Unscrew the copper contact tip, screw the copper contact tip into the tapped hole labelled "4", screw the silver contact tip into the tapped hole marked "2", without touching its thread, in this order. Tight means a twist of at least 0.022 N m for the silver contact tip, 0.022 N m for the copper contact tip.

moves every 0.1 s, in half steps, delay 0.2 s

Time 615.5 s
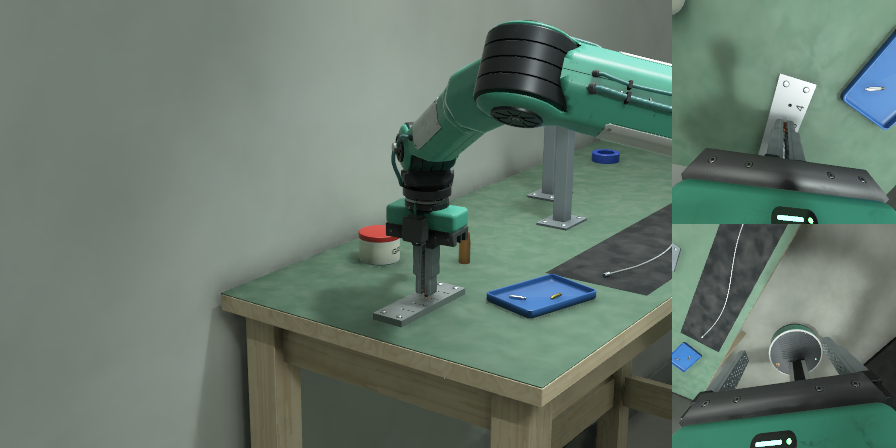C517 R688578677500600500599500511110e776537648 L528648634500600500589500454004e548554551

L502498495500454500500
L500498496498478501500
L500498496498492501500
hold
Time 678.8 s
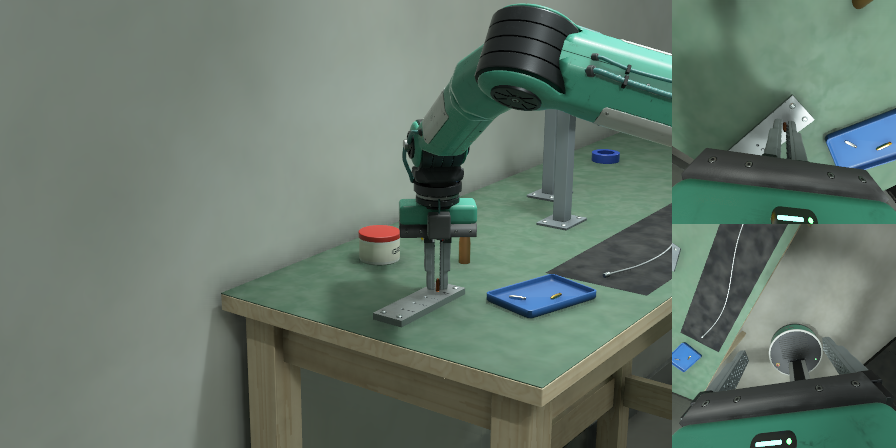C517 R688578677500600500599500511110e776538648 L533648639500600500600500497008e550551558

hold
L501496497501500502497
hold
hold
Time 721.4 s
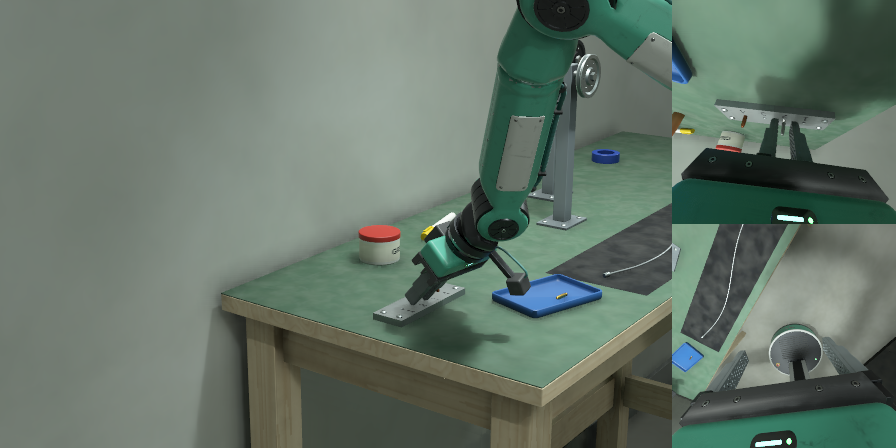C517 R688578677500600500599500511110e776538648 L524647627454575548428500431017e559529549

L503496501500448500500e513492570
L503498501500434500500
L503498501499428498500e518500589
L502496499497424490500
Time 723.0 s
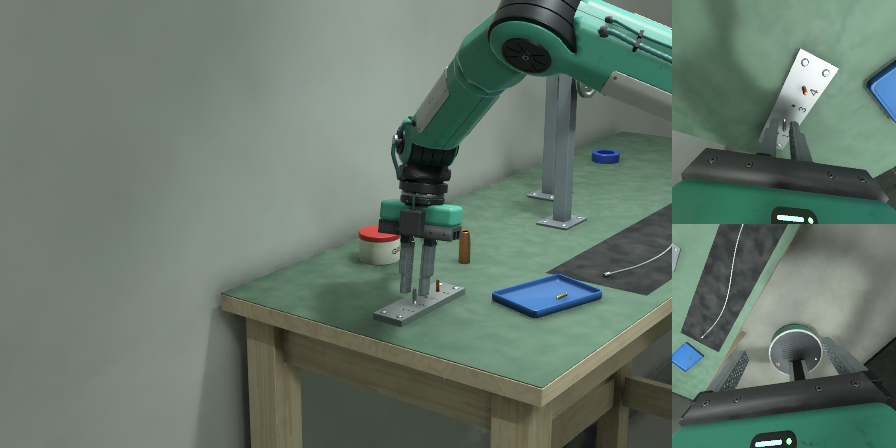C517 R688578677500600500599500511110e776538648 L523647628493599484593501463017e554542562

L503498496513476500500
hold
L502496499502498499500
L502496499
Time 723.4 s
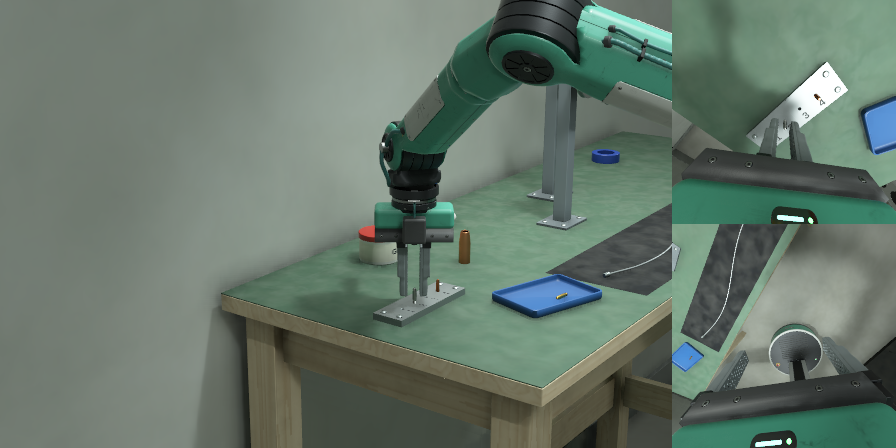C517 R688578677500600500599500511110e776538648 L523647628500600500600500496017e553543553

hold
hold
hold
L503498496501490502500
L503500496501482502500
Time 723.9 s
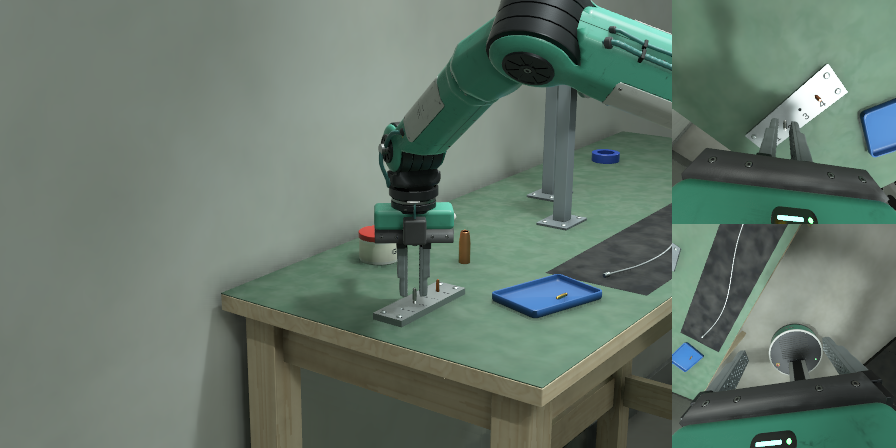C517 R688578677500600500599500511110e776538648 L523647628500600500600500497017e552543553

L504500498498480501500
L504502498498482501500
L502500499500488500500
hold
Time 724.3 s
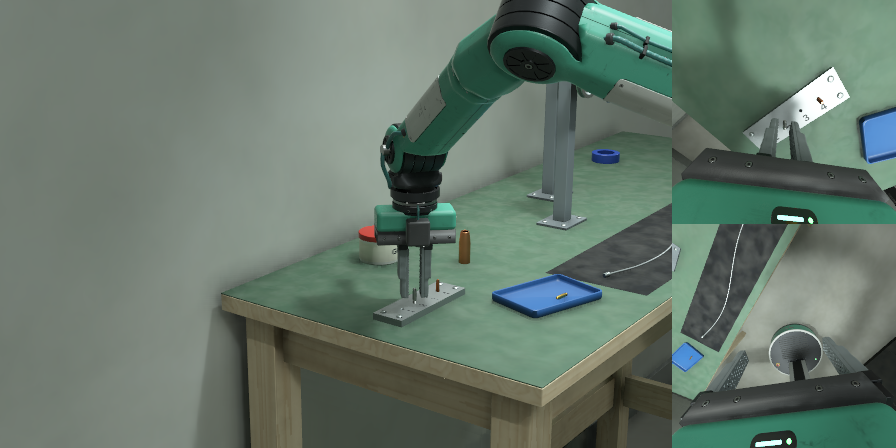C517 R688578677500600500599500511110e776538648 L523647628500600500600501507017e553542554

hold
L504496498500500500494
hold
L504498498500500500497
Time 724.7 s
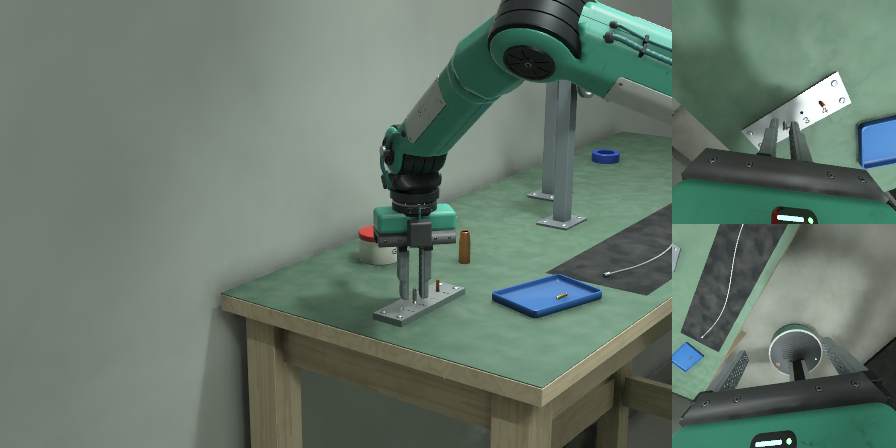C517 R688578677500600500599500511110e776538648 L523648628500600500599500513017e553542555

hold
L501498497500500500497
hold
hold
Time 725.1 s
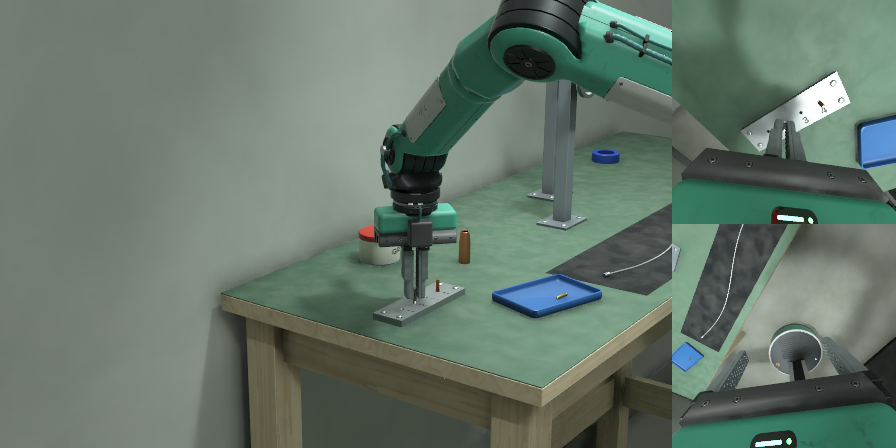C517 R688578677500600500599500511110e776538648 L523647628500600500599500513006e553542555

L501498497501500502504
hold
hold
hold
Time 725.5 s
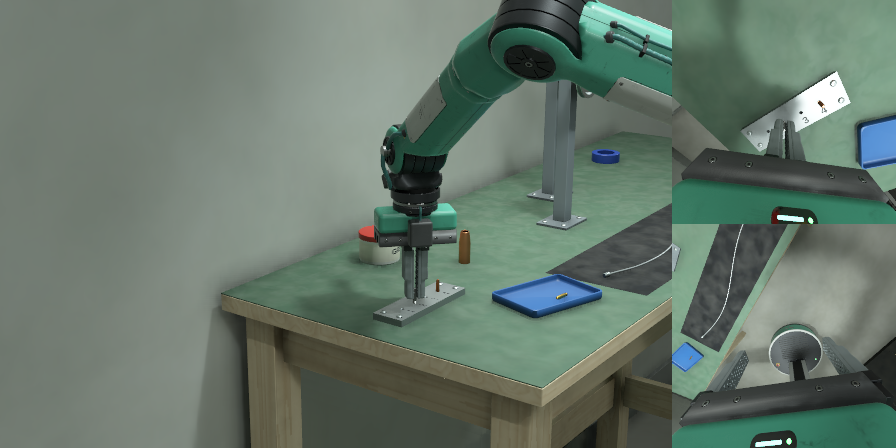C517 R688578677500600500599500511110e776538648 L523647628500600500599500513005e553542555

hold
L501498497500536500500e495512498
L501498497500574500500
L501498497500594500500
L501498497500600500500e486534482
L501498497500604500500
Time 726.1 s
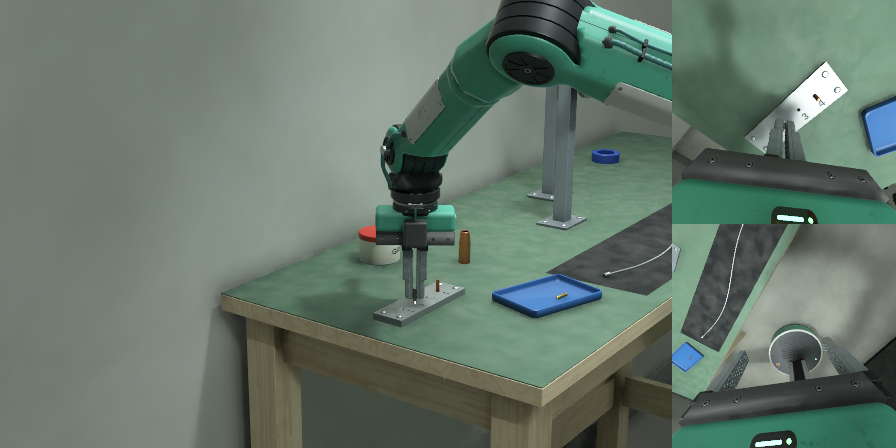C517 R688578677500600500599500511110e776538648 L523647628500600500599500485005e552544553

L504498498500604500500e488534486
L503498496499604498500
L503498496499604498500e490534489
L503498496499604498500
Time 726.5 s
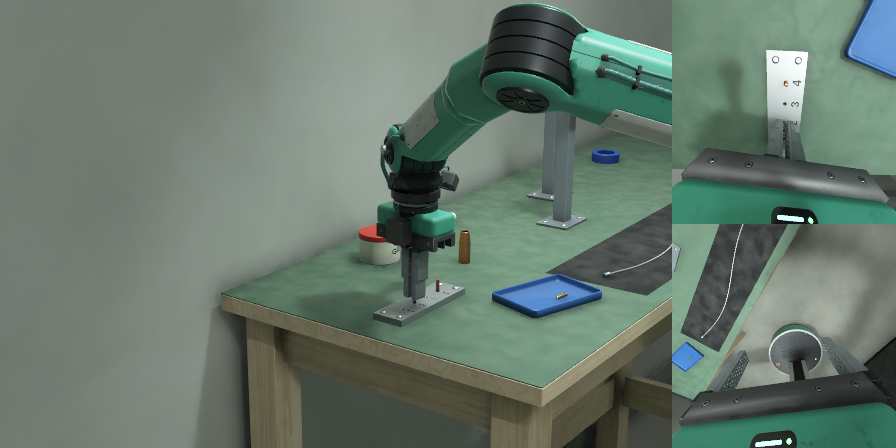C517 R688578677500600500599500511110e776538648 L523648628499600500560500420005e549550548

L503498496500604500500e493528490
L503498496499604498500
L503498496499604498500e495526494
L503498496499602498500
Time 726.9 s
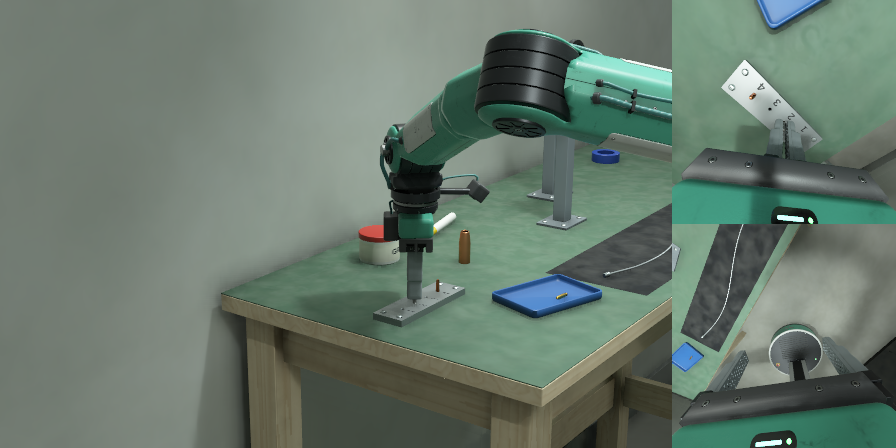C517 R688578677500600500599500511110e776538648 L523648628499600500485500401005e548556545

L503498496500602500500
L503498496500604500500e495522496
L503496496499606498500
L503496496499604498500e496522497
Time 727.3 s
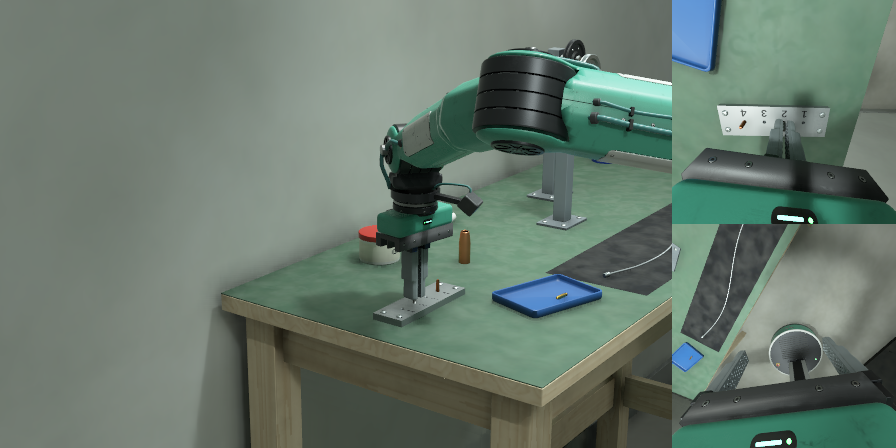C517 R688578677500600500599500511110e776538648 L523648628499600500420499441005e547561543

L503496496500602500500
L503496496500604500500
L503496496500604500500e497516499
L503496496500602500500
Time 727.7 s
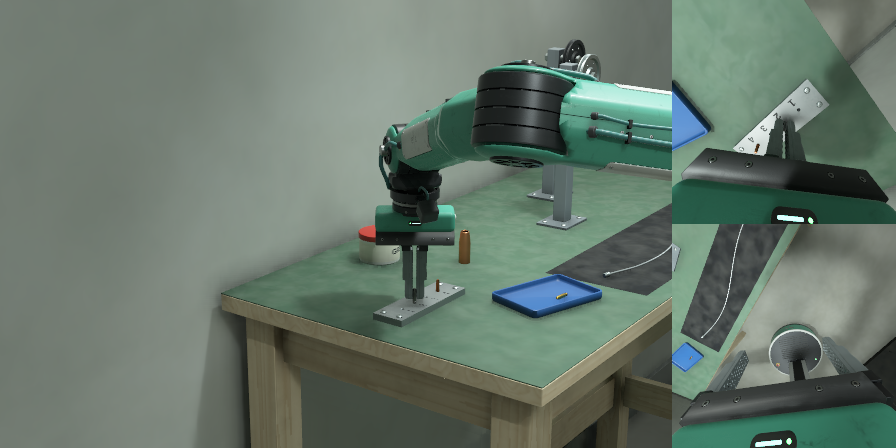C517 R688578677500600500599500511110e776538648 L523648628500600500401500516005e546564541

L503496496500604500500
L501496497500606500500e497518499
L501496497500604500500
L501496497500604500500
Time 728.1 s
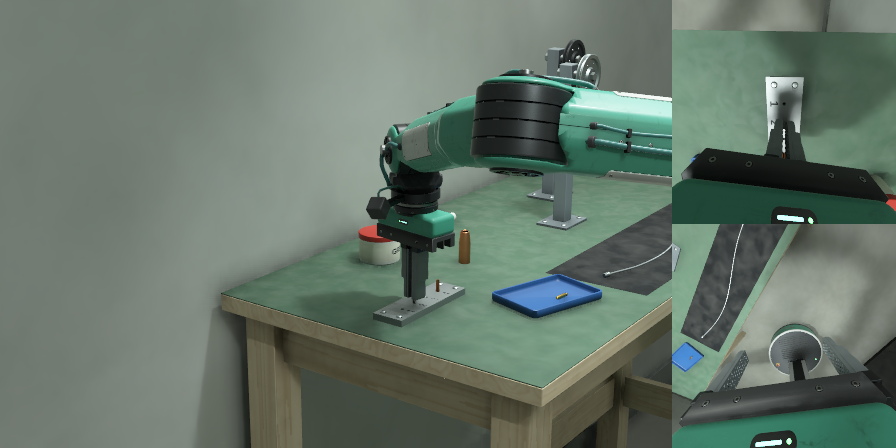C517 R688578677500600500599500511110e776538648 L523648628499600500442500581005e546567541

L501496497500604500500
L501496497502604499500e499512498
L501496497502604499500
L501496497500604500500
